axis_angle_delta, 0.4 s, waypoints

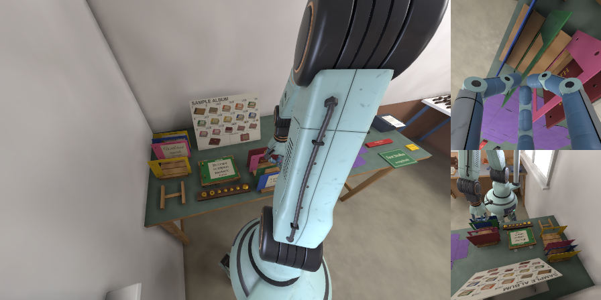R 161 -296 167, -12 -5 -99, 87 -49 -8, 8, tips 0 -15 143, 10 5 142, -9 5 142. Base. Head -43 50. Camera 26 157 731, 47 -45 -76, -69 -73 0

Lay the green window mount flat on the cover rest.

position: 0.0 0.1 -2.0; rotation: -0.81 -0.51 0.27 0.1; gripper: 2.9; thumb: 0.0 -0.7 0.3; index: 1.0 0.7 0.4; middle: -1.0 0.7 0.4
head: 0.1 0.0
